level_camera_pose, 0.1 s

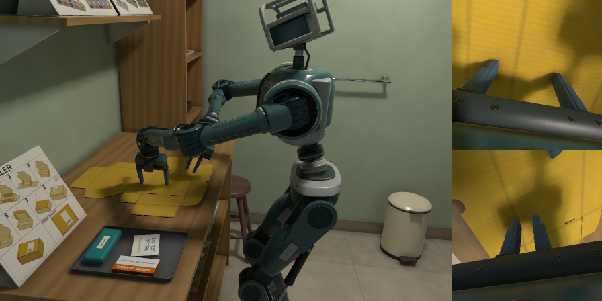R -125 604 1467, -36 93 5, -92 -37 12, 20. L -265 632 1396, 3 97 26, 99 0 -12, 89. Base. Camera 649, 1 34 94, 100 -2 0
R469651617464593505408463512020 L434658599503597526599500488089 B500500500

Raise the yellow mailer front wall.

R469648617464593505408463512020 L435660599503597526599500488090
